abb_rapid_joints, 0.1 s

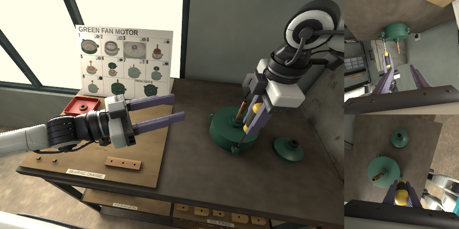R joints 107 34 -104 100 -77 83 147, 459 -138 176, 0 1 -100, -99 -11 0, 29. L joints 26 69 -54 130 -151 -3 -150, 438 72 225, 54 -84 -6, 84 54 0, 60. Torso joints 368. Base. Head 12 49. Camera 146 16 534, 64 14 -75, 21 -98 0
T_ROB_R: MoveAbsJ [106.6,33.9,-104.0,99.7,-76.9,83.1,146.8], vmax, fine, tool0;
T_ROB_R: g_MoveTo 28.9;
T_ROB_L: MoveAbsJ [26.1,68.6,-53.6,129.7,-151.1,-3.2,-150.2], vmax, fine, tool0;
T_ROB_L: g_MoveTo 59.7;
Set_torso [367.9];
Set_base [0.0,0.0,0.0];
Set_head [12.0,48.8];

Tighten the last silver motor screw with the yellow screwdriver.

T_ROB_R: MoveAbsJ [106.6,33.8,-104.2,99.7,-76.9,82.8,149.7], vmax, fine, tool0;
T_ROB_R: g_MoveTo 0.0;
T_ROB_L: MoveAbsJ [26.2,68.6,-53.7,129.7,-151.1,-3.2,-150.2], vmax, fine, tool0;
Set_base [0.0,-0.1,0.0];
